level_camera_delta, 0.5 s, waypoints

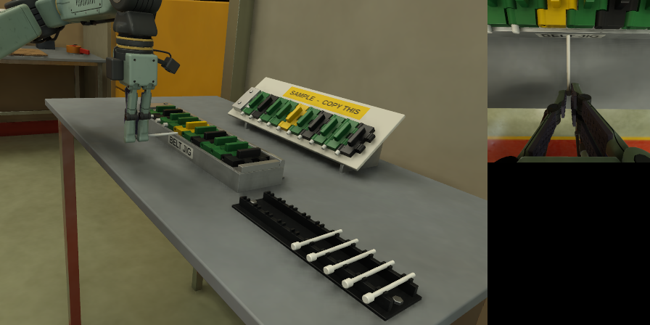R -186 215 711, 1 100 0, 59 -1 -80, 7. Base. Camera 269, 4 34 94, 99 -11 0

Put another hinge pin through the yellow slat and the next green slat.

R482501530501500501493 B500500500
